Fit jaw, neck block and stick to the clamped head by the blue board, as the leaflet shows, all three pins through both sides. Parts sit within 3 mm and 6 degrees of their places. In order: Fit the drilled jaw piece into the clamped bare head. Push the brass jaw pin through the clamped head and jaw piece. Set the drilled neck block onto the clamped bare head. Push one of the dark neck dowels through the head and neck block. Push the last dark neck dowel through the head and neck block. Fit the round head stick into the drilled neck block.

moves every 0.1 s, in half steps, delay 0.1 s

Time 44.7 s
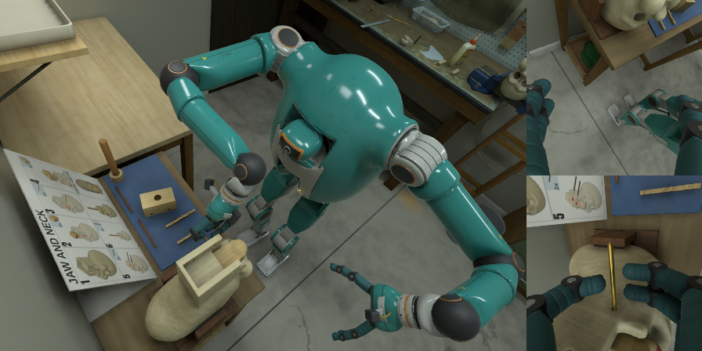C554 R495670320466588469568547556016t500483630i512516631m488516631e471616396 L579664284445580525493466594126t500575645i512426647m488426647e675639302

R489502513
R495500505
R498500502
hold
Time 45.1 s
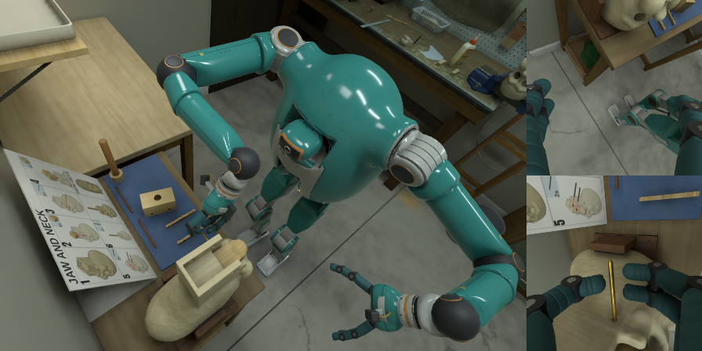C554 R493671322466588468569547556015t500483630i512516631m488515631e468615400 L579664284445580525493466594126t500575645i512426647m488426647e675639302

hold
Rt500504500i500495500m500496500
Rt500505500m500495500
Rt500505500i500494500m500495500
Rt500504500i500494500m500495500
Rt500504500i500494500m500495500
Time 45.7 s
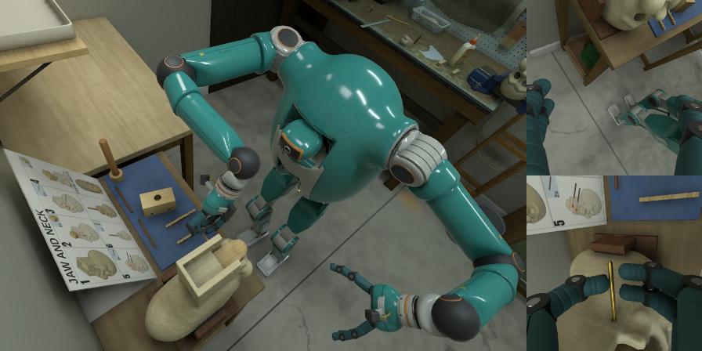C554 R493671322466589468569546556007t500488630i512511631m488511631e468615400 L579664284445580525493466594126t500575645i512426647m488426647e675639302

Rt500504500i500494500m500495500
Rt500499499i500499499m500500499
Rt500501497i500498497m500499498
Rt500502497m500499498
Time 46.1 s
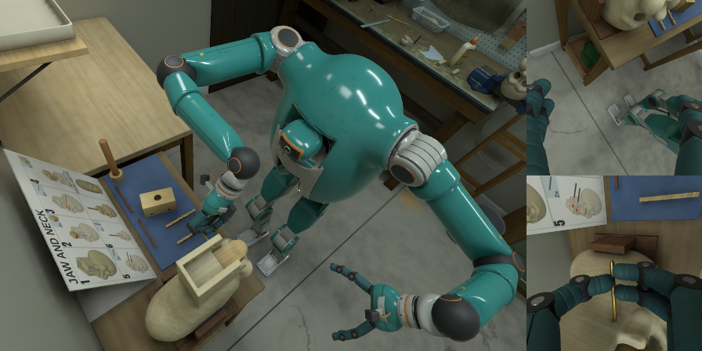C554 R493671322466588468569546556000t500490630i512506632m488507631e468615400 L579664284445580525493466594126t500575645i512426647m488426647e675639302

Rt500505498i500496498m500497499
Rt500505498m500497499
hold
R502498498500502502500t500506496i500495497m500496498
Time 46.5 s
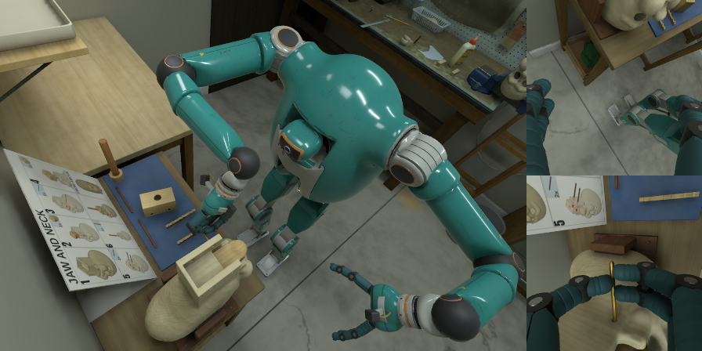C554 R493671322466588468569546556000t500490629i512506630m488507630e468615400 L579664284445580525493466594126t500575645i512426647m488426647e675639302

R505494493503502505500i500494497m500495498
R506494492t500507496
R506498492m500494497
R506500492
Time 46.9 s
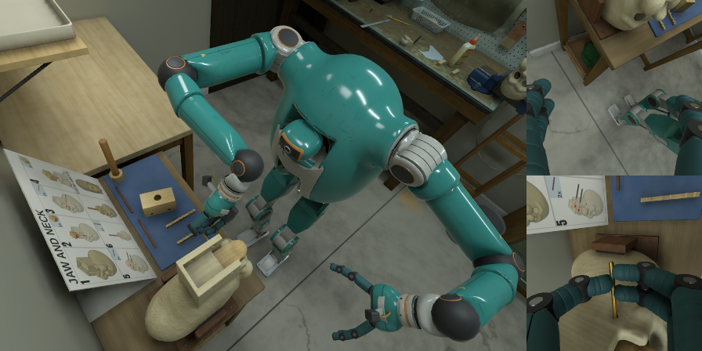C554 R494670321464588469568547556000t500490630i512506631m488506630e469614398 L579664284445580525493466594126t500575645i512426647m488426647e675639302

R506500492
R506500492
R506500490
R506500490
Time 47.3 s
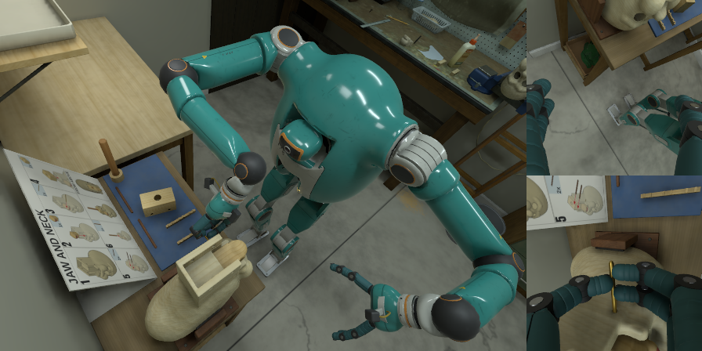C554 R495670320464588470568547556000t500490630i512506631m488506630e471614396 L579664284445580525493466594126t500575645i512426647m488426647e675639302

R506500492
R506500492
R506500492
R506500492
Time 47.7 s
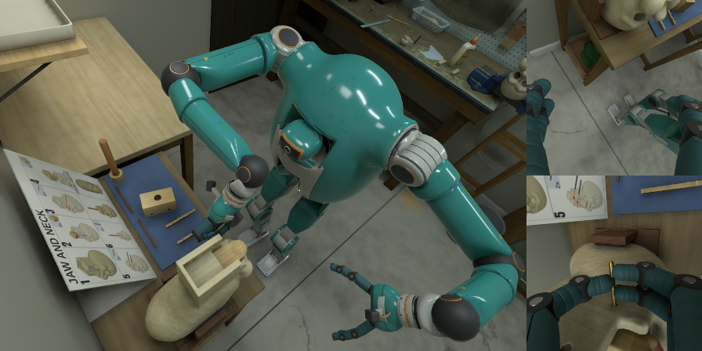C554 R497670318464588469568547556000t500490630i512506631m488506630e472615394 L579664284445580525493466594126t500575645i512426647m488426647e675639302

R506500492
R505498493
hold
hold
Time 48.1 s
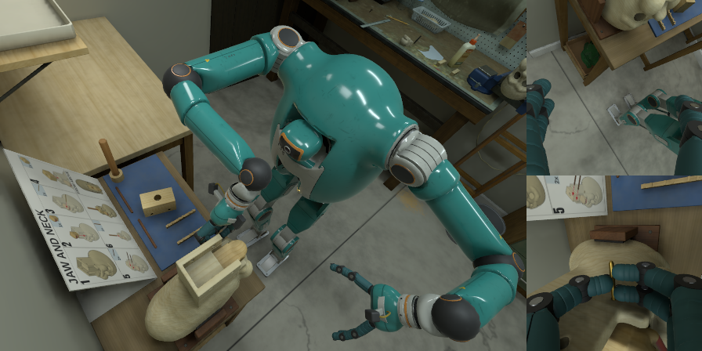C554 R498670316464588470568547556000t500490630i512506631m488506630e473615392 L579664284445580525493466594126t500575645i512426647m488426647e675639302

R500500500m500494496
Rt500503498i500498499m500497498
Rt500499500i500501500m500501500
Rt500498500i500502500m500502500
Rt500496500i500503500m500503500
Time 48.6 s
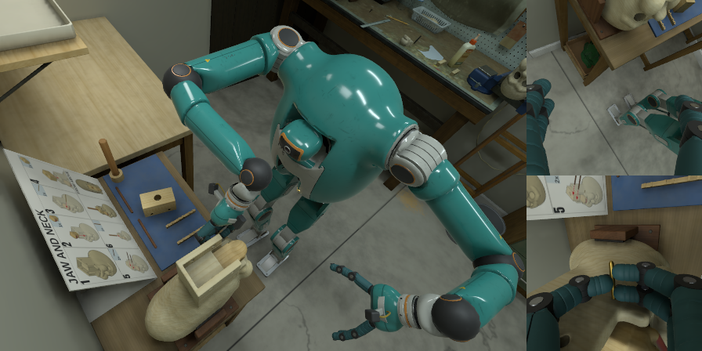C554 R498670316464588469568547556000t500490630i512506631m488507630e473615392 L579664284445580525493466594126t500575645i512426647m488426647e675639302

Rt500495500i500505500m500505500
Rt500495500i500507500m500508500
Ri500506500m500508501
Rm500507501
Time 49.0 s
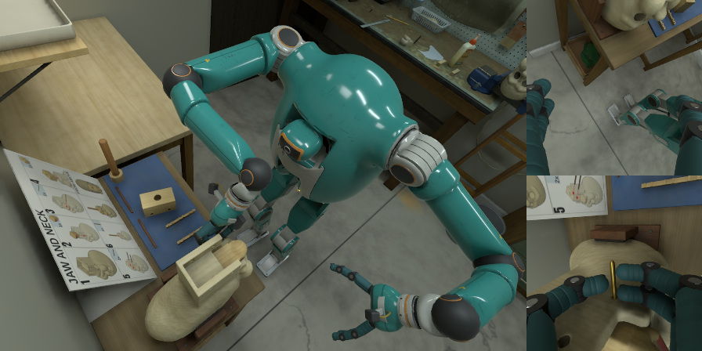C554 R498670316464588469568547556009t500485630i512511631m488511630e473615392 L579664284445580525493466594126t500575645i512426647m488426647e675639302

hold
Rm500503500
hold
R498500500
R487500515m500499500
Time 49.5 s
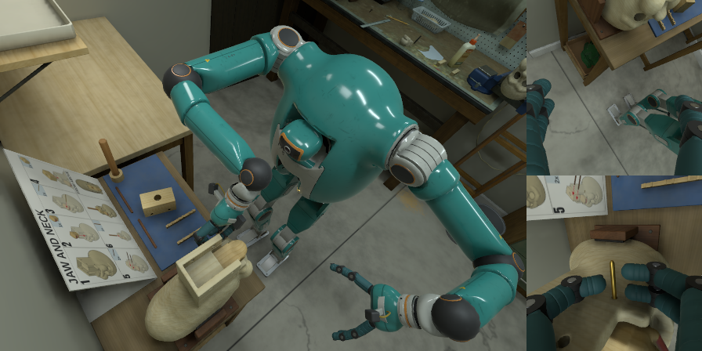C554 R498670316464588469568547556016t500483630i512515631m488518630e473615392 L579664284445580525493466594126t500575645i512426647m488426647e675639302

R473500533
R465498537m500497500
R462498531
R466500512
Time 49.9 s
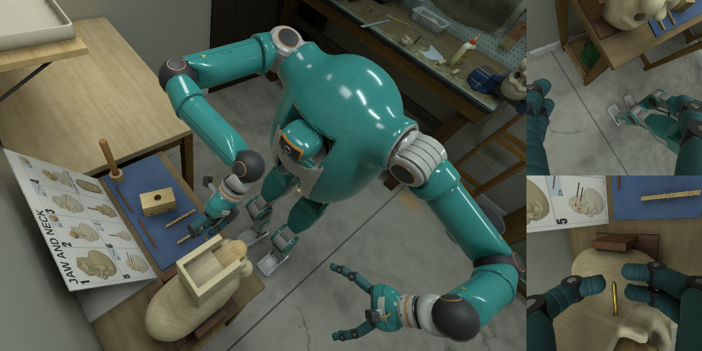C554 R493669322464588469568547556016t500483630i512515631m488517630e469614398 L579664284445580525493466594126t500575645i512426647m488426647e675639302

R475500489
R489500478
R507500478
R517500478
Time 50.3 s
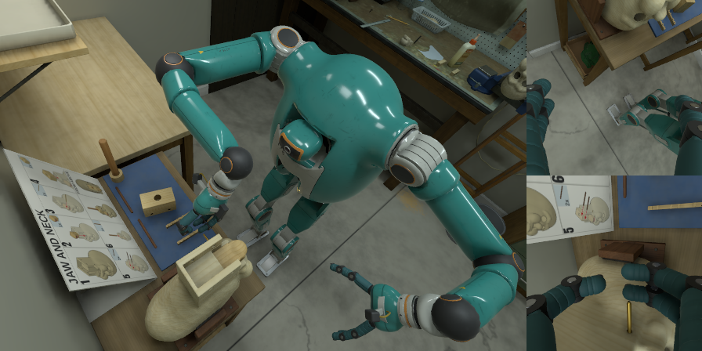C554 R488670321464588470568547556015t500483630i512515631m488515630e468614401 L579664284445580525493466594126t500575645i512426647m488426647e675639302

R520498479
R516498482
R513500485
hold
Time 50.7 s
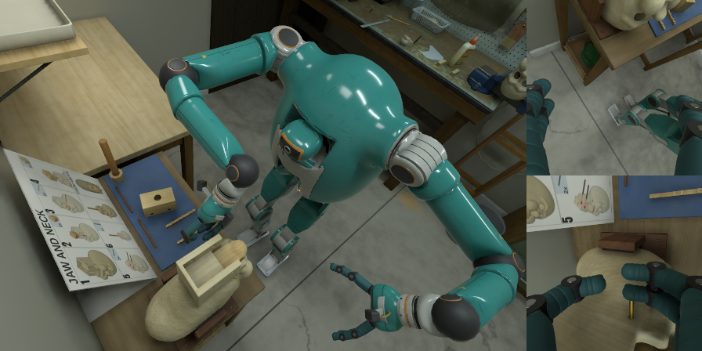C554 R491669317464588469568547556015t500483630i512515631m488515630e471615396 L579664284445580525493466594126t500575645i512426647m488426647e675639302

R503500497
hold
R500500500
Rt500499500i500502500m500502500
R494500508t500490500i500511500m500510500
